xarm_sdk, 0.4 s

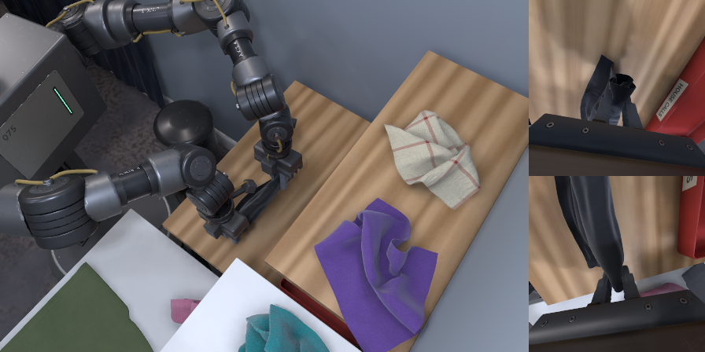R 606 4 865, 14 -3 -99, 97 -18 15, 18. L 647 184 865, 12 -15 -98, 97 -19 15, 18. Base. Camera 858 -269 1842, -23 41 -88, 90 44 -3
right.set_servo_cartesian([605.9, 4.1, 864.8, 171.6, 0.2, 79.3])
right.set_gripper_position(140)
left.set_servo_cartesian([647.1, 183.9, 865.4, 171.2, 7.0, 78.1])
left.set_gripper_position(141)
base.move(0.0, 0.0, 0.0)

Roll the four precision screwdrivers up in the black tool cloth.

right.set_servo_cartesian([630.8, -1.2, 893.6, 163.4, 0.2, 79.0])
right.set_gripper_position(99)
left.set_servo_cartesian([669.2, 179.6, 894.5, 163.1, 6.7, 76.7])
left.set_gripper_position(100)
base.move(-0.1, 0.0, 0.0)
